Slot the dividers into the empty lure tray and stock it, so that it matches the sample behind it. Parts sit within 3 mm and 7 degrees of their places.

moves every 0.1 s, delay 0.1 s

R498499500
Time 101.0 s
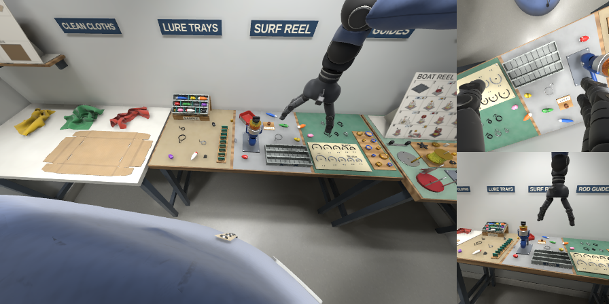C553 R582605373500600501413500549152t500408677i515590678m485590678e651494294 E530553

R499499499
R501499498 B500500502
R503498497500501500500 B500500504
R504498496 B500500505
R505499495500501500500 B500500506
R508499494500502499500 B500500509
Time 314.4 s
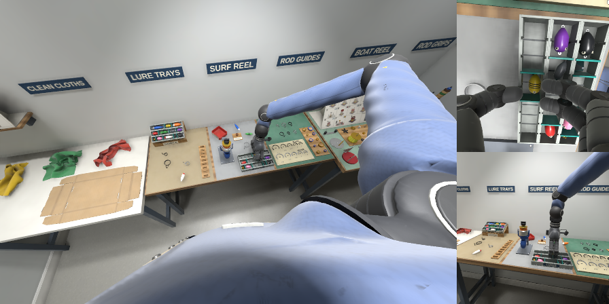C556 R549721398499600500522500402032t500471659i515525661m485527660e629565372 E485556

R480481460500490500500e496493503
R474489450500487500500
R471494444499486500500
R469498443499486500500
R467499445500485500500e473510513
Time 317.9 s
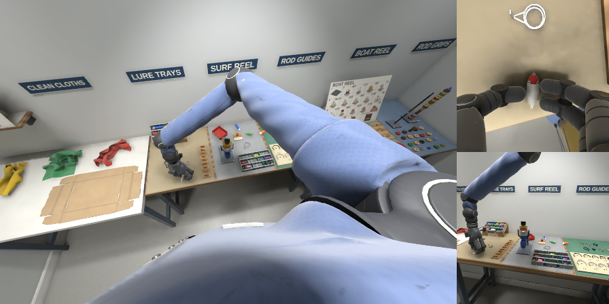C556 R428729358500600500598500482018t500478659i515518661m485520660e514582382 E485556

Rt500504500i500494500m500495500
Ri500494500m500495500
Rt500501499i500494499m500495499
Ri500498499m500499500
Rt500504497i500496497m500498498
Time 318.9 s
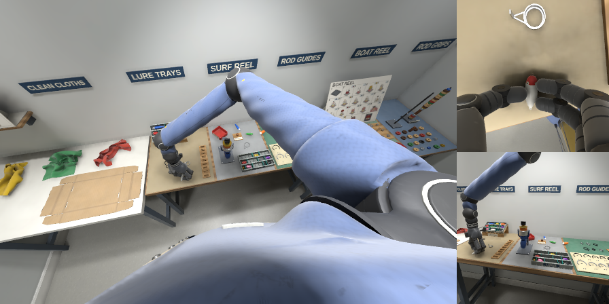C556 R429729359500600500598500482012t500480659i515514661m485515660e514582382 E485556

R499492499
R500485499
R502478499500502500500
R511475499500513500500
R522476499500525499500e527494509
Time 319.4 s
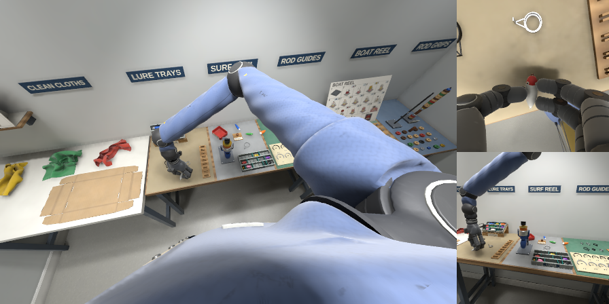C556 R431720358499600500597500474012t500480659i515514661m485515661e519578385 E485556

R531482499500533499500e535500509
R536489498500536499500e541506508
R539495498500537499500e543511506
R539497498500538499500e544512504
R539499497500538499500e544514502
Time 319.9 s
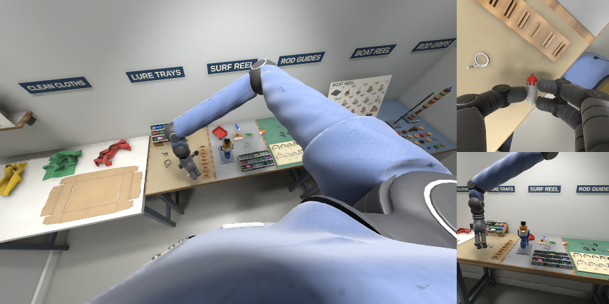C556 R450715358500600500559500419012t500480659i515514661m485515661e540580389 E485556

R539499498501538500500e544511501
R539499498501537500500
R539499498500537499500
R539500498499537499500
R539500498500538500500
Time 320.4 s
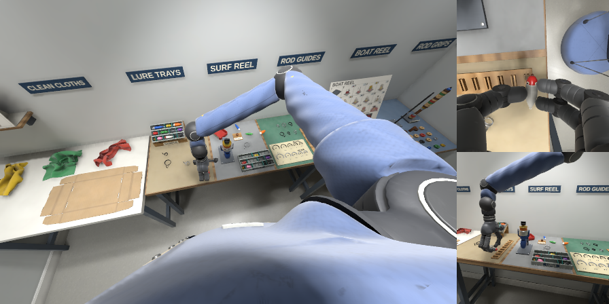C556 R471714358500600501492501400012t500480659i515514661m485515661e564586388 E485556

R539499497500538500500e545505494
R538499498500537500500
R538499498500537499500
R539500498500538499500
R539499499500537500500
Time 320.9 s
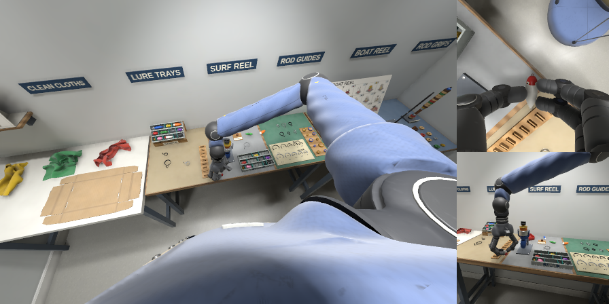C556 R493714357500600501428500431012t500480659i515514661m485515661e589589384 E485556

R539499500500537500500e545501486
R539499502501538500500e544498486
R538499504501537500500
R538499507500537500500
R538499510500537500500
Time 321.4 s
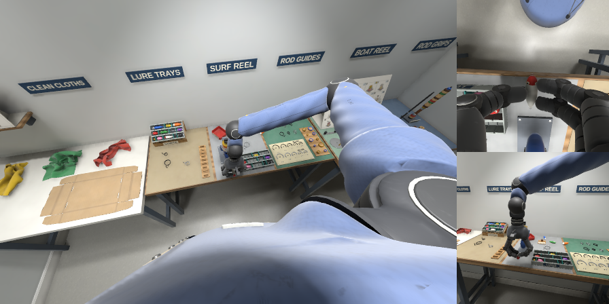C556 R514714359499600502400500495012t500480659i515514661m485515661e613589375 E485556

R537499512500537500500e541493481
R535499515500537500500
R533499518500537500500
R534499519500538500500
R533500520501538500500e531494481
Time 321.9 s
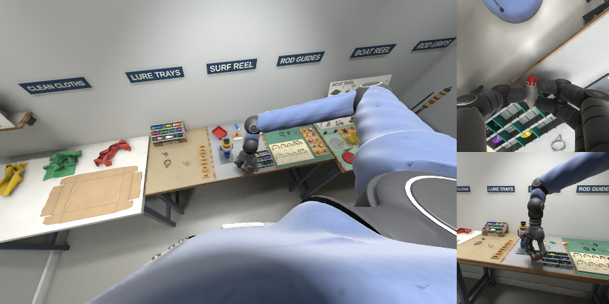C556 R534715368500600502421499562012t500480659i515514661m485515661e632587365 E485556

R531501521501537500500e527493483
R530503521501535500500e524496483
R527506518501533500500e521499484
R519511512500525501500e514503487
R510513506500515501500e507505492
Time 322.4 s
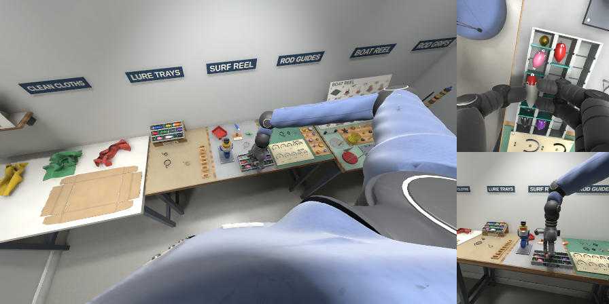C556 R549718379500600502472498596012t500480659i515514661m485515661e643585357 E485556

R504509503501507500500
R501504500
hold
hold
hold
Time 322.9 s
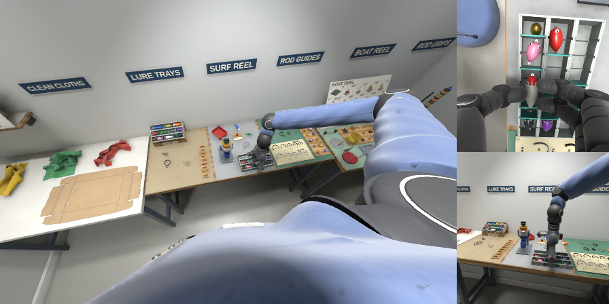C556 R550721380500600502478498598012t500480659i515514661m485515661e644586356 E485556

R500501498499500500500
R500503497498500500500
R499505498498500500500
R499505499
R499503499
R499501499
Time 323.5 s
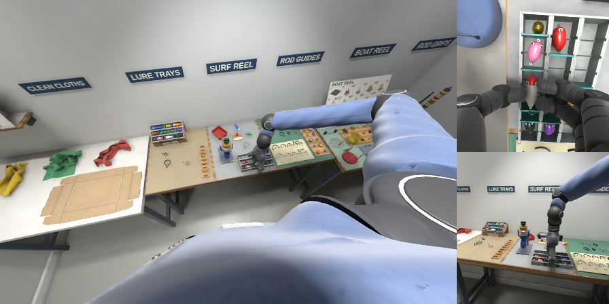C556 R551724379500600500478500598012t500480659i515514661m485515661e643588357 E485556

hold
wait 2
R499499499t500504498i500496498m500497498
Rt500500499i500499500m500499500
Rt500498500i500502500m500502500
Rt500497500i500503500m500503500
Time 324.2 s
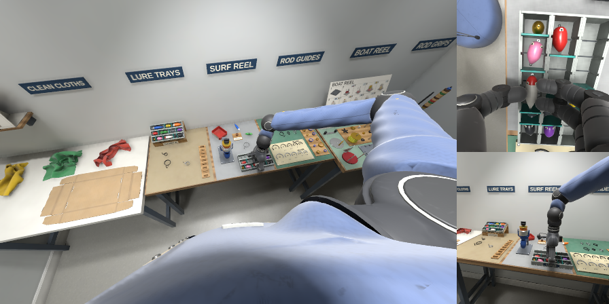C556 R550725379500600500478500598012t500480659i515514661m485515661e642588357 E485556

Rt500496500i500505500m500505500
R500497499t500493500i500510500m500509500
R500488501t500492500i500512499m500514500
R499478506500501500500m500511500
R497476520500503500500t500497499i500505499m500505499
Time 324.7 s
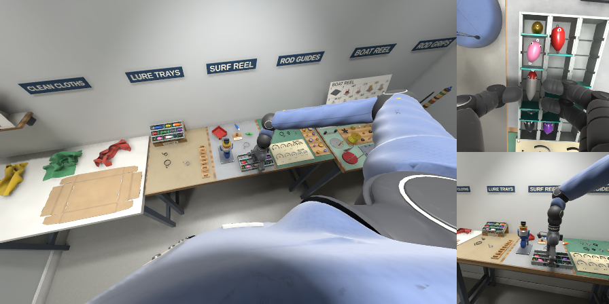C556 R550720381500600500479500598033t500471659i515526661m485528661e643586357 E485556

R497481535500505499500e491490511
R495487549500506499500e485492515
R494493557500507500500e480497516
R495497559500508500500e478500516
R495498559500508500500e475502517
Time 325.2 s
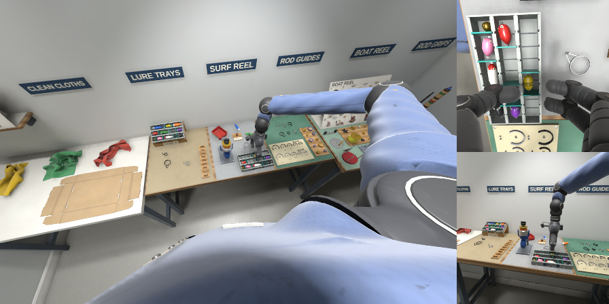C556 R548715408500600499491501600035t500470658i515528660m485528660e635583364 E485556

R495498558501508499500e473501518
R496498557501508499500
R495499554501507500500
R495501550501506500500
R496503541502505499500
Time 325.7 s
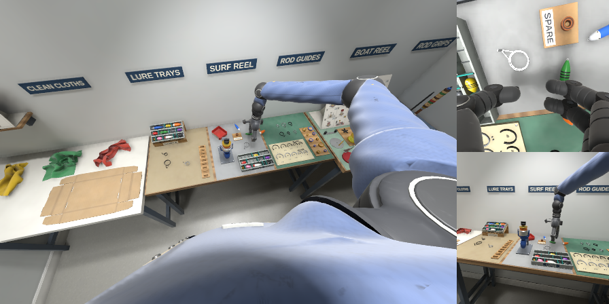C556 R546715438500600498505502600035t500470658i515528660m485528660e619584373 E485556

R497505533502505499500e473504512
R498509521
R498510512501502500500
R499508505
R500503501
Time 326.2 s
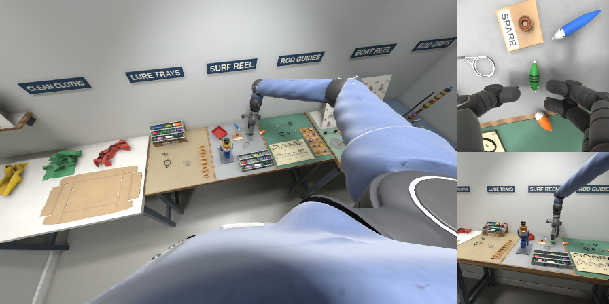C556 R546720450500600499510501599035t500470658i515528660m485528660e609587377 E485556

R500500499
hold
hold
hold
R496508499501497500500t500506500i500495499m500495500
R494517499501494500500i500495499
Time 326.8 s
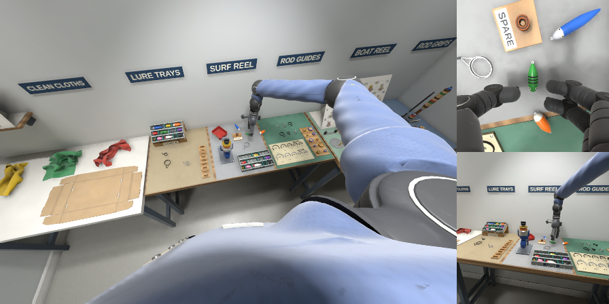C556 R545721450500600500510500600035t500470658i515528660m485528660e609588377 E485556

R494518499500494500500i500495500
R496513499t500503500i500495500m500495500
R498508499i500496500m500495500
R500503499t500502500i500495500
R500500498t500503500i500495500m500495500
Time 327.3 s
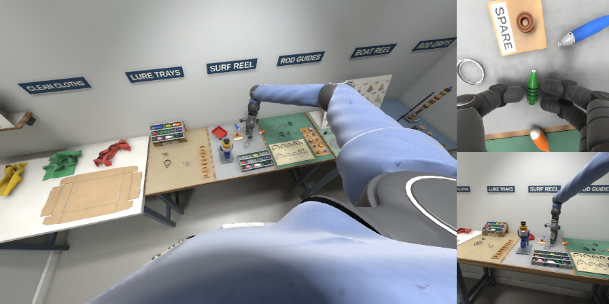C556 R544729450500600500503500600021t500476658i515521660m485521660e605592377 E485556

R500499498t500503500i500495500m500495500
Rt500504500i500495500
Rt500504500i500495500m500495500
Rt500504500i500495500m500495500
Rt500500499i500499499m500499499
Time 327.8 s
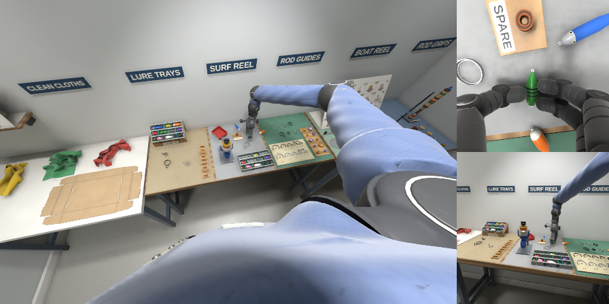C556 R544729450500600500503500600013t500480659i515515661m485516660e605592377 E485556

Rt500503498i500497498m500497498
Rt500506496i500495497m500496497
R499497499t500507496i500495497m500495497
R499495499t500508496i500493497m500494497
R499493499
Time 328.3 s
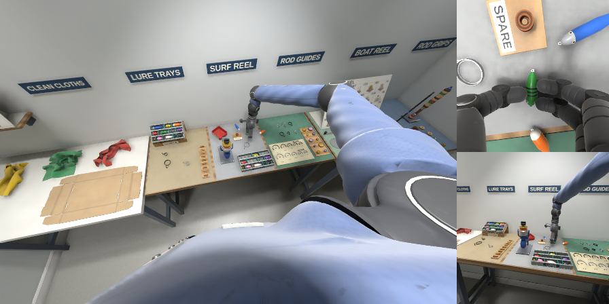C556 R544729450500600500503500600012t500480658i515515660m485515660e605592377 E485556

R500491498
R500485498
R499479498500498500500e502489503
R499477493500487500500
R499478487500476500500
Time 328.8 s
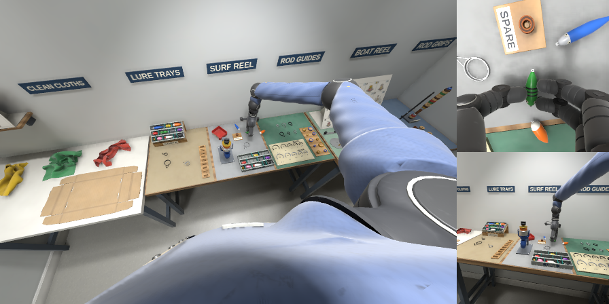C556 R544722450500600500500500600012t500480659i515515660m485515660e609586377 E485556

R500482481500469500500
R500487478500465500500e510485500
R499492476499464500500e507487500
R499493476499464500500e507490499
R499495475500465500500e509489498
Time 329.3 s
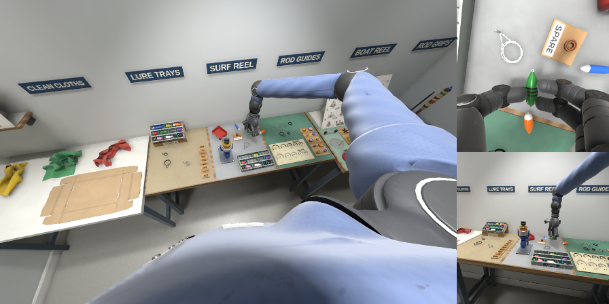C556 R544715439500600500441500581012t500480659i515515660m485515660e616578376 E485556

R499496475500464500500
R500497475499464500500
R499498475499464501500
R499498474499464501500e507491498
R500498474500464500500e504490500
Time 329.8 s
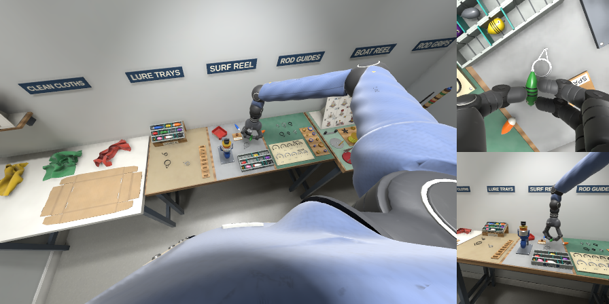C556 R543715426500600500403500525012t500480659i515515660m485515660e621572375 E485556

R499498476500464500500
R500499475499464500500
R499498475500464500500
R499498474500464500500e504492499
R500499474499464500500e502492500
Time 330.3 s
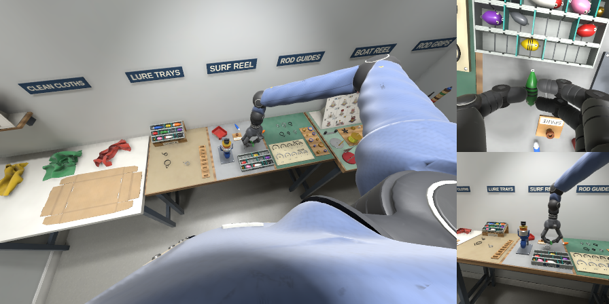C556 R543714412500600501409500458012t500480659i515515660m485515660e624567374 E485556

R499499475499464500500e502493500
R499499475500464501500e503494499
R500500474500464500500e504493499
R500500474499464500500e502494500
R499501475499464500500e501497500
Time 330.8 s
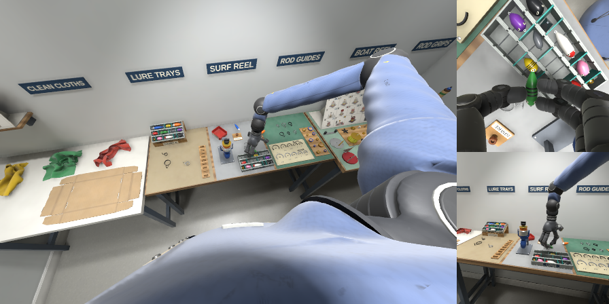C556 R543715399500600500457500410012t500480659i515515660m485515660e625563374 E485556

R499503475500463500500e507508495
R499506476500465501500e507512494
R499510481499472501500
R499511489500481500500
R499508494500490500500
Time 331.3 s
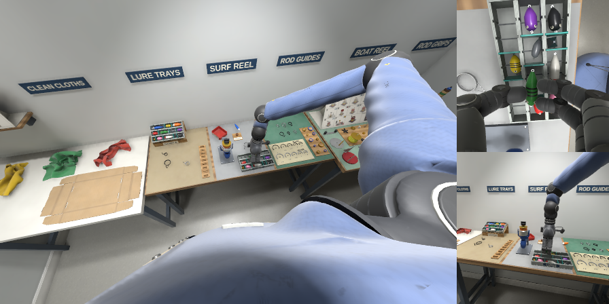C556 R543719388500600499516499401012t500480659i515515660m485515660e626566374 E485556

R499504496
hold
hold
hold
R498501500
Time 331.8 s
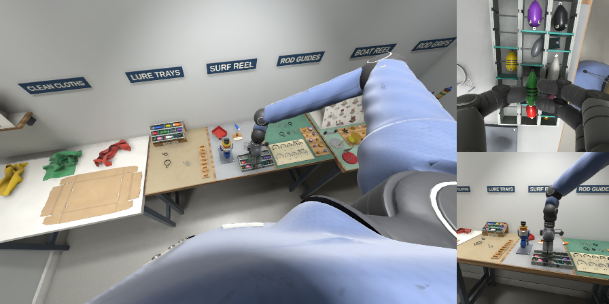C556 R543721387500600499521499402012t500480659i515515660m485515660e626567374 E485556

R496504500501501500500
R497506500
R499505500
R500503499
R499501498
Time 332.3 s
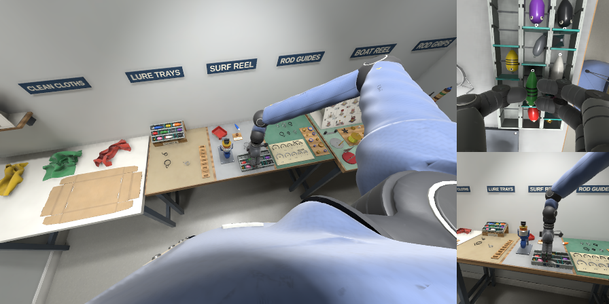C556 R542724387500600500520500402012t500480659i515515660m485515660e625569374 E485556

R499500498
hold
Rt500507497i500492496
hold
Rt500506498i500494497m500495498
Rt500502499i500498499m500499499
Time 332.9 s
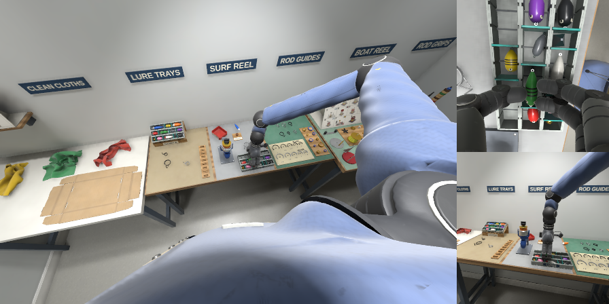C556 R542724387499600500520500402012t500480659i515515660m485515660e625569374 E485556

R500499499t500499499i500501500m500501500
Rt500498499i500503500m500503500
Rt500496499i500504500m500504500
R499499498t500492500i500510500m500510500
R499497499t500490500i500513500m500513500
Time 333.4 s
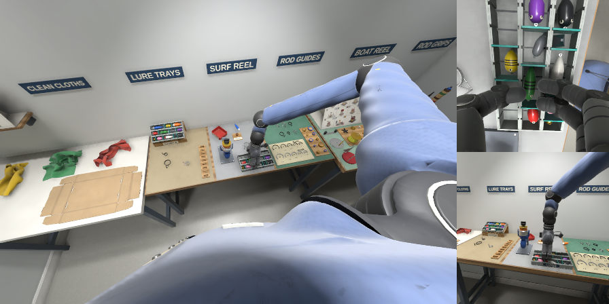C556 R542725387499600500520500402017t500477658i515517660m485518660e625570374 E485556

R500487501t500493501
R502478505500499500500
R507476518500497500500t500499500
R513480534500494499500e502483501
R517487545500491499500
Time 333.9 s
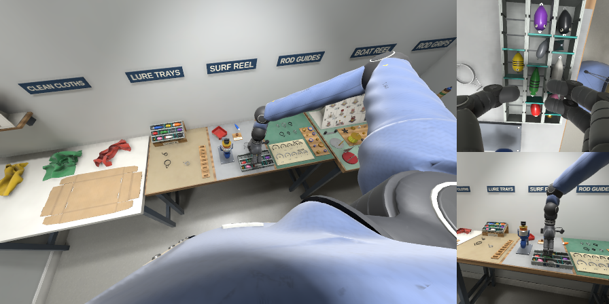C556 R545717393499600500524500403038t500469659i515529660m485530660e627563373 E485556

R518493552500490500500e503501498
R520497554500490500500e502507498
R522498554500489500500
R521498554501489500500
R520498553501490500500
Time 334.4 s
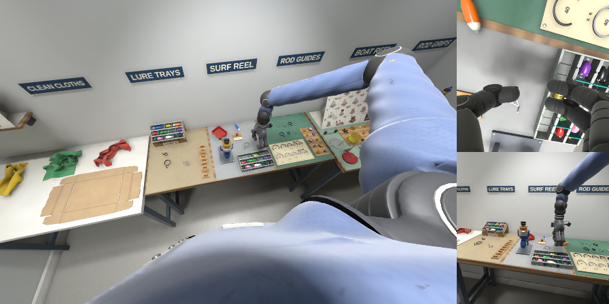C556 R556715422500600499542499409038t500469658i515530660m485530660e626562374 E485556

R519499550501491500500
R518500547501491500500
R515502539501492499500
R512504530501494499500e480506509
R507508520502496500500e483508508
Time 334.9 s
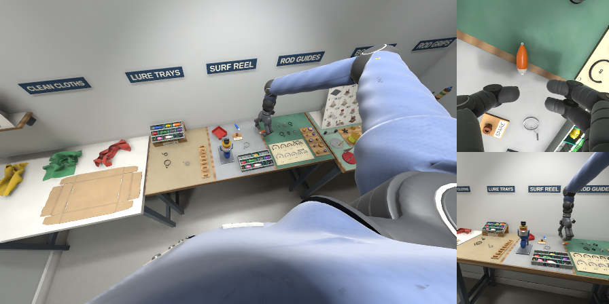C556 R566716447500600499557499418038t500469658i515530660m485530660e616563379 E485556

R504510512502498500500
R502507504
R501503501
hold
hold
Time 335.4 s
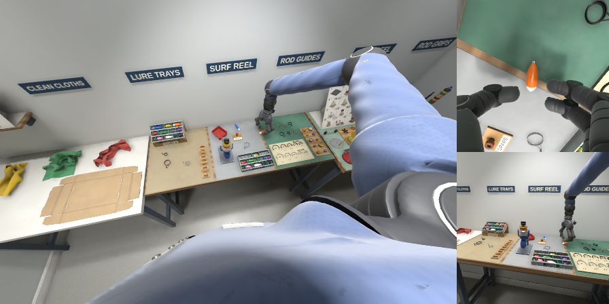C556 R568720453500600500559500419038t500469658i515530660m485530660e614566380 E485556

hold
R501508500500502500500t500506500i500495500m500495500
R503517502500504500500
R503519502t500506500i500495500m500495500
R501514501500502500500i500495500m500495500
